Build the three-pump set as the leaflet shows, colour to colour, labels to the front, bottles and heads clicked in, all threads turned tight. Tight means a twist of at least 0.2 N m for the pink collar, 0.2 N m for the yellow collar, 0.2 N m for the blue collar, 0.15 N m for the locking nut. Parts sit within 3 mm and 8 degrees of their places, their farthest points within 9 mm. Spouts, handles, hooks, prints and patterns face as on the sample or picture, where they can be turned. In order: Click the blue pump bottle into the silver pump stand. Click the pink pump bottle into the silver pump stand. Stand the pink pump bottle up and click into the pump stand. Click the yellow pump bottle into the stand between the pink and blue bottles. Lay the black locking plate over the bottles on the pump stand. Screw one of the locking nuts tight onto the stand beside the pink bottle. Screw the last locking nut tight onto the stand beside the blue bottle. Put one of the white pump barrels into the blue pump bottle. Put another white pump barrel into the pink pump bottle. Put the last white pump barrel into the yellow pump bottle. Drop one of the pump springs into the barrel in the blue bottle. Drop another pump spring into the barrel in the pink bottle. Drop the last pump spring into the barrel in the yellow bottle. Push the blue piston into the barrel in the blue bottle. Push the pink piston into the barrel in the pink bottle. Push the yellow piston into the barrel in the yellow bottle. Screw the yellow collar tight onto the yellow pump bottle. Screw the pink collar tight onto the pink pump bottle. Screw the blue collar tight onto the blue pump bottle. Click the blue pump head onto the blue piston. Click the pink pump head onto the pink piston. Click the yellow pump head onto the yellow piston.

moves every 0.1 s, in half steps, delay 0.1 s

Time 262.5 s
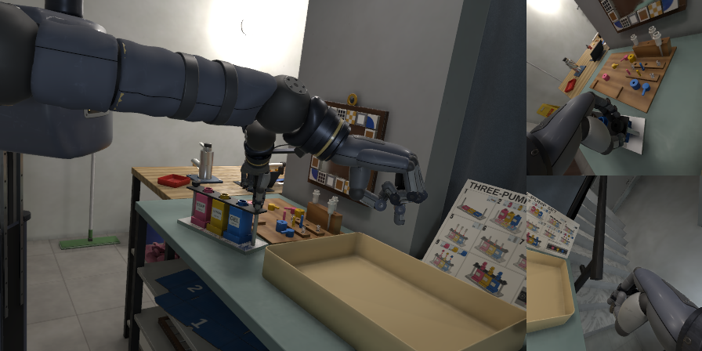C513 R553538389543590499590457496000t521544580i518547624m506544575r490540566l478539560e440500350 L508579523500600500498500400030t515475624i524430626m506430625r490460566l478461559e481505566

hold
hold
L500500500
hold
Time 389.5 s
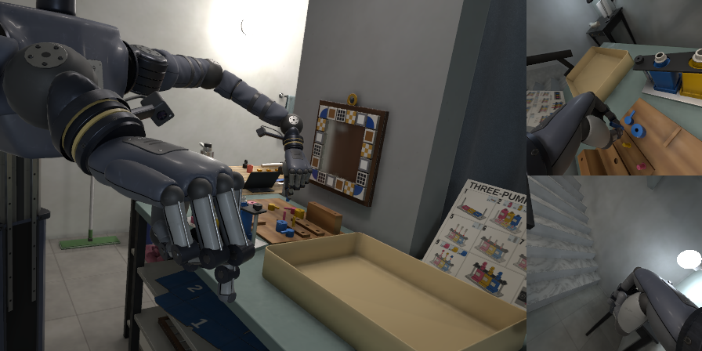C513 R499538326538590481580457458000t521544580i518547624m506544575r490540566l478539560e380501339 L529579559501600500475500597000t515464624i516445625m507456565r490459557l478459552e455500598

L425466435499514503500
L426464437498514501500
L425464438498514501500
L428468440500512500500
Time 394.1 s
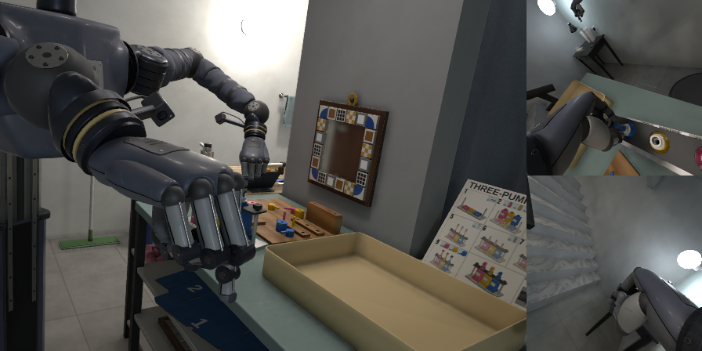C513 R499538326538590481580457458000t521544580i518547624m506544575r490540566l478539560e380501339 L497569532500600498493502600009t515471625i515436626m507457573r490459563l479462558e441494602

L498472522503500501500m499499501r500500502
L498494522
Lm500500501
Lr500501501
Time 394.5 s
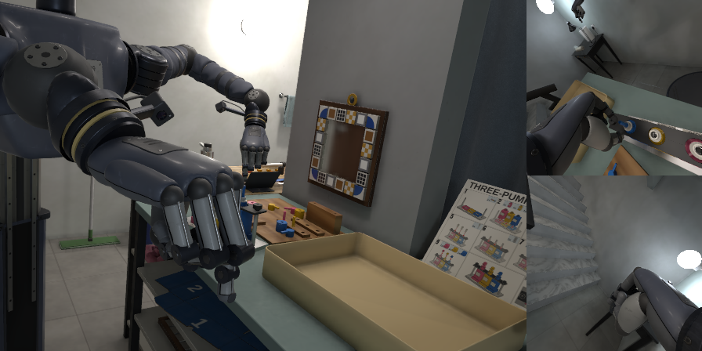C513 R499538326538590481580457458000t521544580i518547624m506544575r490540566l478539560e380501339 L497564536500600500493500600009t515470625i515436626m506456574r490459565l478461559e436492602

L500500500
hold
L500504500
L501510502
L502516504
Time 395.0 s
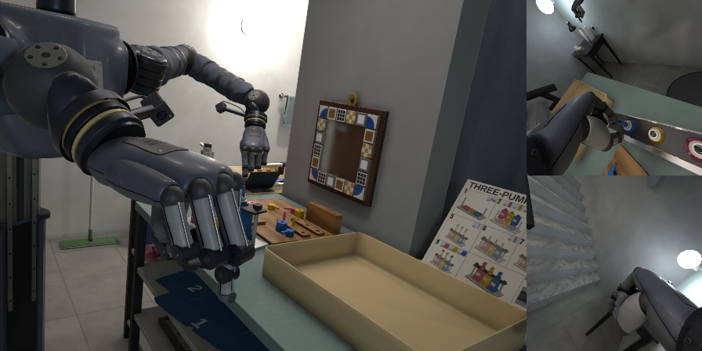C513 R499538326538590481580457458000t521544580i518547624m506544575r490540566l478539560e380501339 L497564536500600500493500600009t515470625i515436626m506457574r490460566l478461559e436492602

L501518502
L500516500
L499516498
L499518498
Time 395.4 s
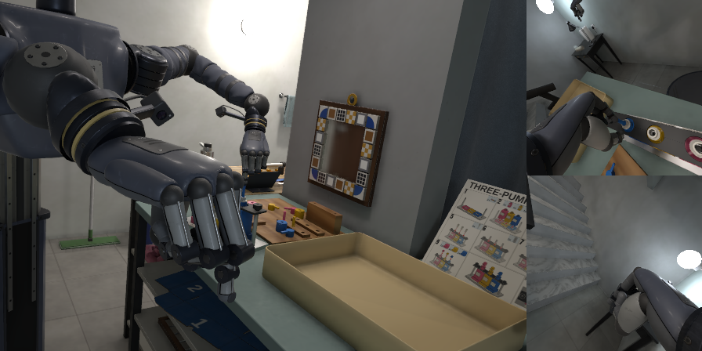C513 R499538326538590481580457458000t521544580i518547624m506544575r490540566l478539560e380501339 L497567536500600499493501600008t515470625i515438625m506457574r490460566l478461559e437492602

L500514500503500501500
Li499496501
Li499495501
Li499494502
Lt500502500i499491502
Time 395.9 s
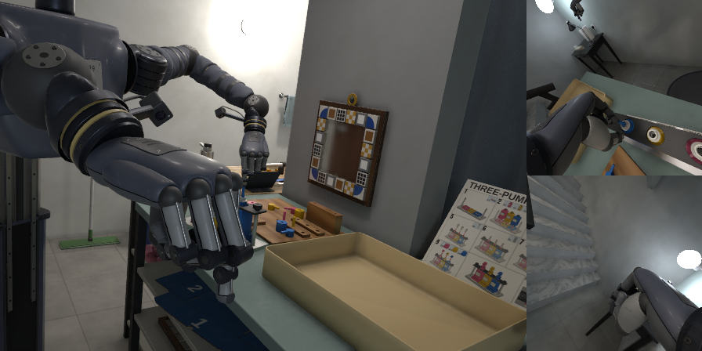C513 R498538326538590481580457458000t521544580i518547624m506544575r490540566l478539560e380501339 L497568535500600499493501600007t515470625i516440624m506457574r490460566l478461559e438492602

Li499490502
Lt500502500i499489502
Li498489502
L499506503i498489502
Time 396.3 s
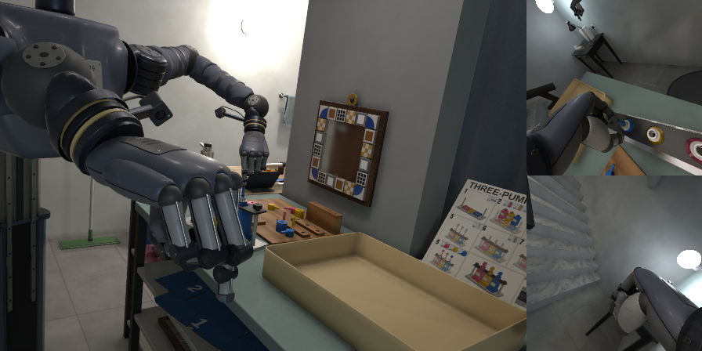C513 R498538326538590481580457458000t521544580i518547624m506544575r490540566l478539560e380501339 L497568535500600499493501600010t515472625i516438625m506457575r490460566l478461559e438492602

L499492503i498489502
L511488512i499491501
L525490530i501500500
L538506548i501506499
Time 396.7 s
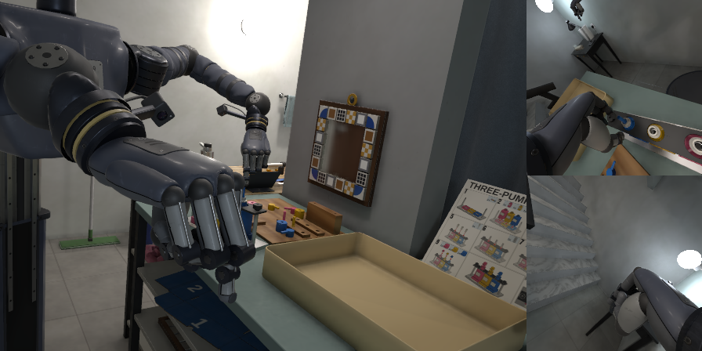C513 R499538326538590481580457458000t521544580i518547624m506544575r490540566l478539560e380501339 L498566537500600500493500600016t515472625i514427626m507457575r490460566l478461559e437492602

L549530563
L555546571i500505499
L559550573500502500500
L559548570
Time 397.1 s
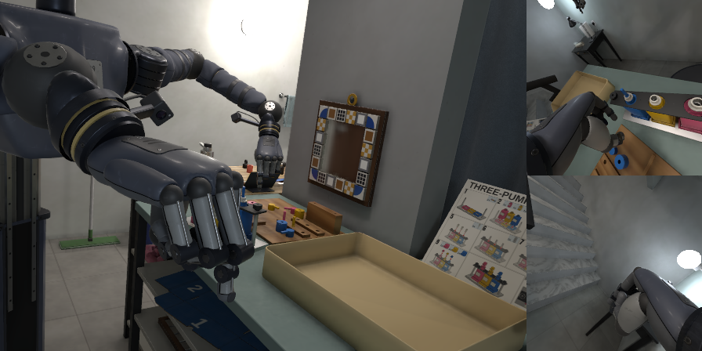C513 R499538326538590481580457458000t521544580i518547624m506544575r490540566l478539560e380501339 L507571549500600500493500600013t515473625i515432626m507457574r490460566l478461559e442495602

L557548570
L555548571
L556550572
L553548567502502499500
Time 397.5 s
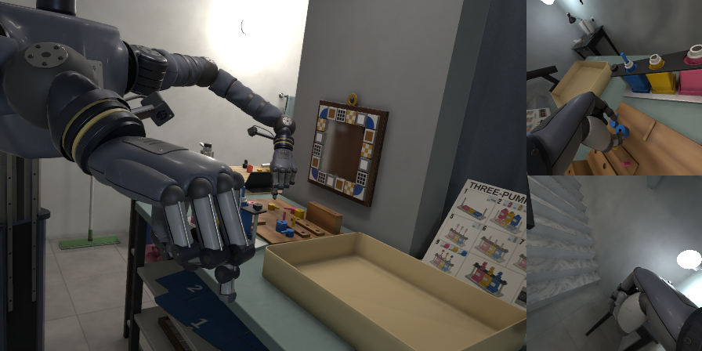C513 R499538326538590481580457458000t521544580i518547624m506544575r490540566l478539560e380501339 L520582564500600500494500600012t515473625i515434625m507457574r490460566l478461559e453499599

L547546559
L535542545
L519534524
L507522510
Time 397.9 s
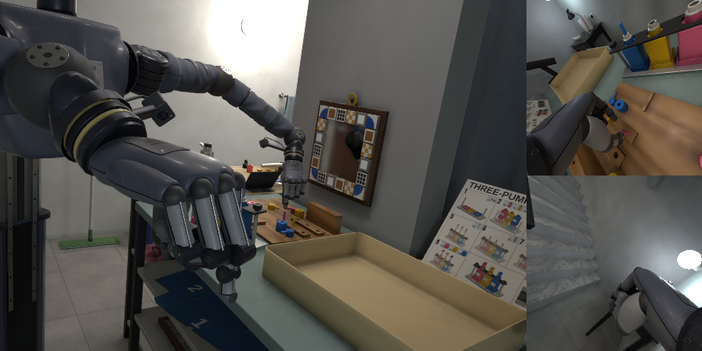C513 R499538326538590481580457458000t521544580i518547624m506544575r490540566l478539560e380501339 L531593578500600500495500600012t515473625i515434625m507457574r490460566l478461559e465505594

L499510503
L498504501
hold
hold
hold
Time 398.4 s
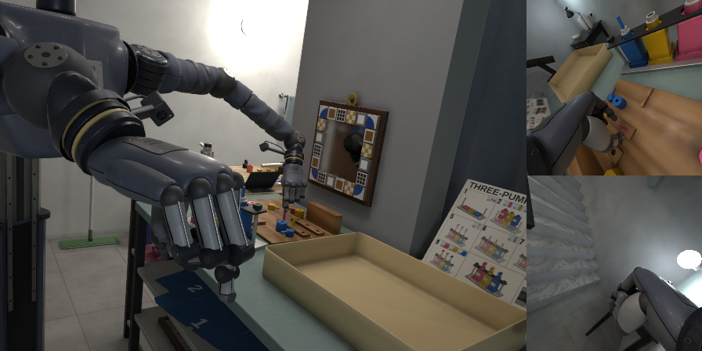C513 R499538326538590481580457458000t521544580i518547624m506544575r490540566l478539560e380501339 L531595578500600500495500600012t515473625i515434625m507457574r490460566l478461559e468506592

L502510499
L504522498
L504530498
L502530499
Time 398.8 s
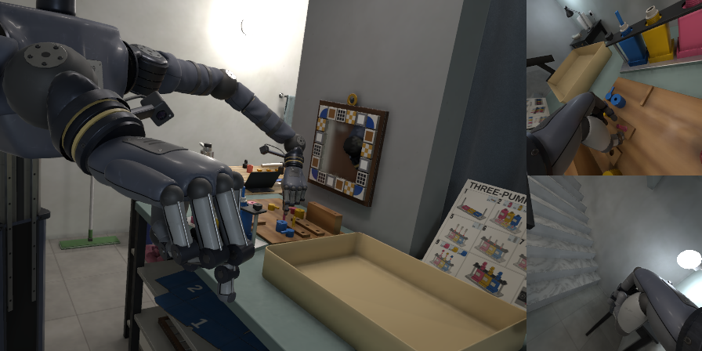C513 R499538326538590481580457458000t521544580i518547624m506544575r490540566l478539560e380501339 L531598578500600500495500600012t515473625i515434625m507457574r490460566l478461559e469507591

L500526500
L498520501
hold
L500502500
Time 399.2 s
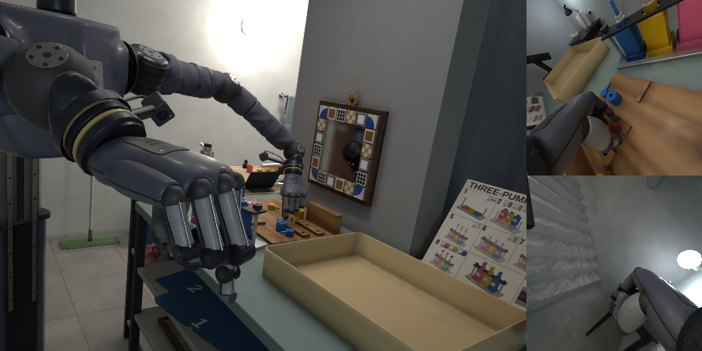C513 R499538326538590481580457458000t521544580i518547624m506544575r490540566l478539560e380501339 L531604578500600500495500600012t515473625i515434625m507457574r490460566l478461559e472509589

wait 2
Lt500496500i500504500
Lt500495500i500505500
Lt500495500i500505500
Lt500495500i500505500
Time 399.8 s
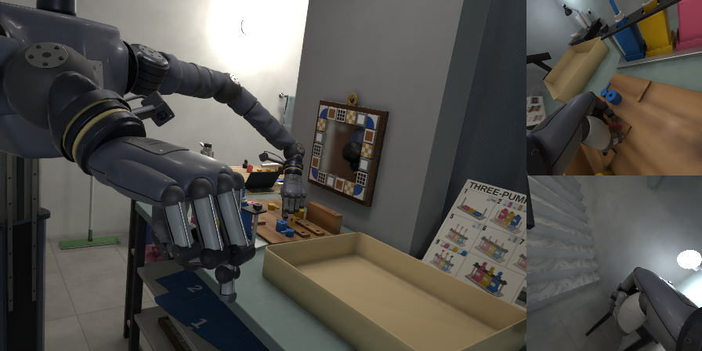C513 R499538326538590481580457458000t521544580i518547624m506544575r490540566l478539560e380501339 L531604578500600500495500600008t515470625i515437625m507457574r490460566l478461559e472510589

Lt500495500i500505500
Lt500495500i501505500
Lt500495500i501506500
Lt500499499i500502499
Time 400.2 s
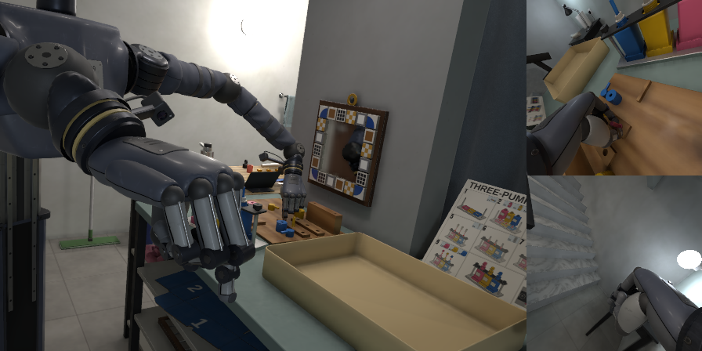C513 R499538326538590481580457458000t521544580i518547624m506544575r490540566l478539560e380501339 L531604578500600500495500600000t515464625i516442626m506457574r490460566l478461559e472510589

Lt501495498i501505498m500500499r500500499
Lt501490496i501509496m500500497r500500497l501499498
L500498500t501487496i502511496
L500486500t501489496m500500497r500500497l501499497
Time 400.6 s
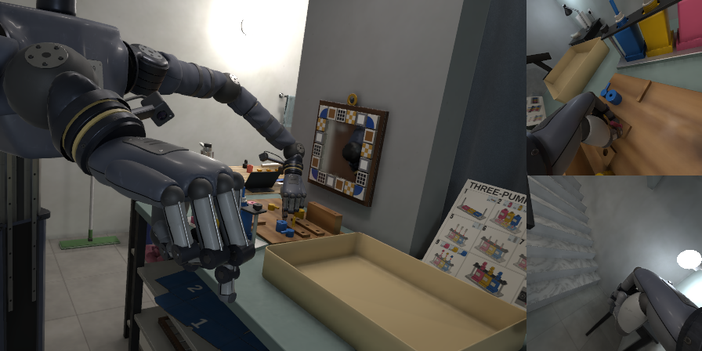C513 R499538326538590481580457458000t521544580i518547624m506544575r490540566l478539560e380501339 L531604578500600500495500600000t515463624i516444625m506457573r490460565l479461559e472510589

L497472499m500500497r500500497
L480458492500502500500m500500497r500500497l500500498
L458448484500506500500m500500497r500500497l500500498
L435446475498510501500
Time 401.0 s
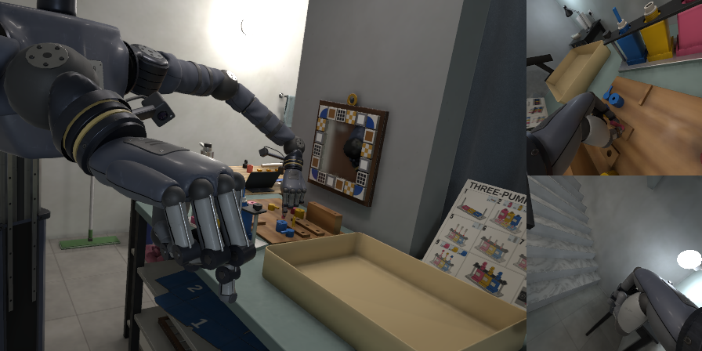C513 R499538326538590481580457458000t521544580i518547624m506544575r490540566l478539560e380501339 L530598577500600501495499600000t515462624i516444625m507456569r490460561l479460555e468507592

L421450469498514501500m500500497r500499497l500499498e422470536
L414454466500518500500
L414456466500518500500m500500497r500499498l500499498
L414454466498518501500
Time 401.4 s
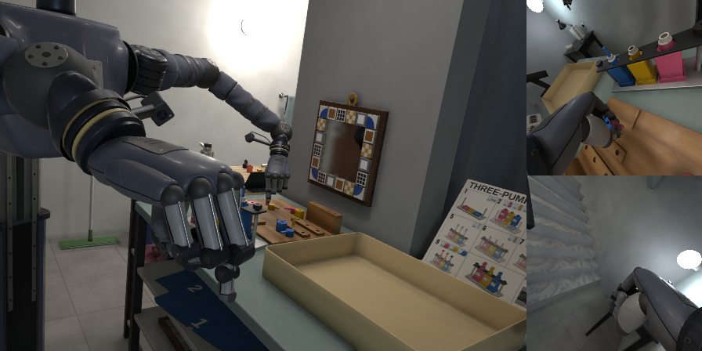C513 R499538326538590481580457458000t521544580i518547624m506544575r490540566l478539560e380500339 L514587571501600501505499600000t515462624i516444625m507456566r490459558l478459553e452500600

L416454465498520501500
L414454466499520503500m500499498r500499499l500499499
L414454466499518503500
L414454466498518501500
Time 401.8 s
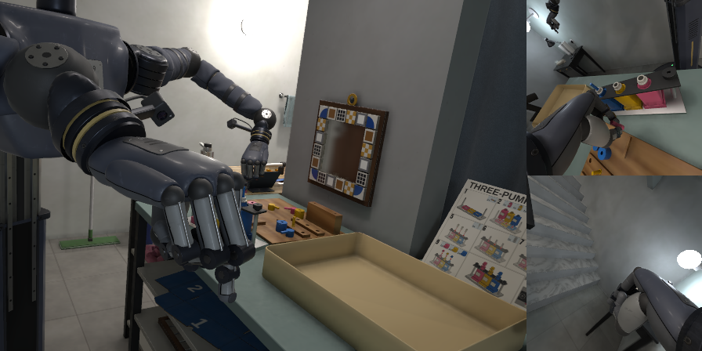C513 R499538326538590481580457458000t521544580i518547624m506544575r490540566l478539560e380501339 L496577564501600501519499598000t515462624i516444625m507456564r490459557l478459552e436493602

L416456465498518501500r499499499
L422462468499514503500
L432470473499510503500
L454490481
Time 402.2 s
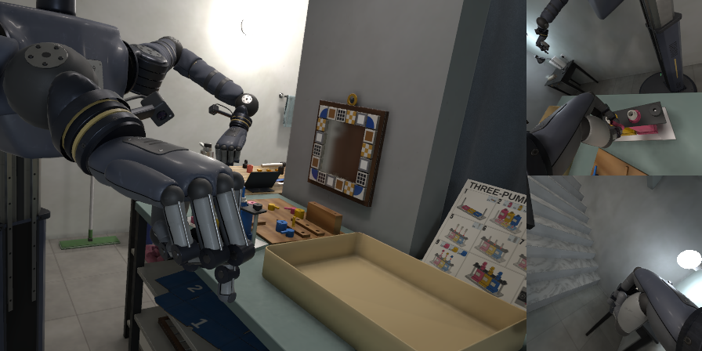C513 R499538326538590481580457458000t521544580i518547624m506544575r490540566l478539560e380501339 L477568556500600500531500595000t515462624i516444625m507455563r490458556l478458551e422487602

L477508491
L493512499
L500506500
L502502499
